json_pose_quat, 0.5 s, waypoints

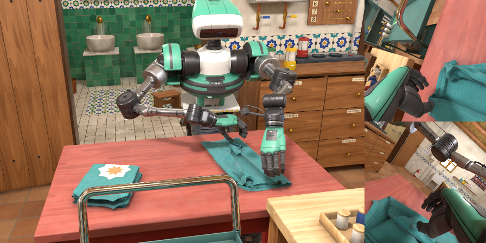R 442 21 64, -8 47 -88, -15 87 47, 31, tips 15 24 125, 21 69 125, 4 70 125, -13 70 122, -28 72 110. L 729 64 70, -5 23 -97, -85 50 16, 34, tips 15 -22 124, 21 -71 125, 4 -71 125, -12 -72 121, -27 -74 109. Base. Camera 1730 -342 644, -93 10 -36, 12 99 -1
{"right": {"position": [0.442, 0.021, 0.064], "rotation": [0.022, 0.081, -0.966, -0.243], "gripper": 0.031, "thumb": [0.015, 0.024, 0.125], "index": [0.021, 0.069, 0.125], "middle": [0.004, 0.070, 0.125], "ring": [-0.013, 0.070, 0.122], "little": [-0.028, 0.072, 0.110]}, "left": {"position": [0.729, 0.064, 0.070], "rotation": [0.035, -0.485, 0.866, 0.113], "gripper": 0.034, "thumb": [0.015, -0.022, 0.124], "index": [0.021, -0.071, 0.125], "middle": [0.004, -0.071, 0.125], "ring": [-0.012, -0.072, 0.121], "little": [-0.027, -0.074, 0.109]}, "base": [0.000, 0.000, 0.000]}

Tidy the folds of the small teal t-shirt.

{"right": {"position": [0.414, 0.037, 0.064], "rotation": [0.007, 0.083, -0.991, -0.108], "thumb": [0.015, 0.023, 0.125], "little": [-0.028, 0.073, 0.109]}, "left": {"position": [0.696, 0.114, 0.085], "rotation": [0.002, -0.613, 0.790, 0.001], "gripper": 0.041, "thumb": [0.015, -0.019, 0.124], "index": [0.021, -0.075, 0.125], "middle": [0.004, -0.075, 0.125], "ring": [-0.012, -0.076, 0.121], "little": [-0.027, -0.077, 0.109]}}
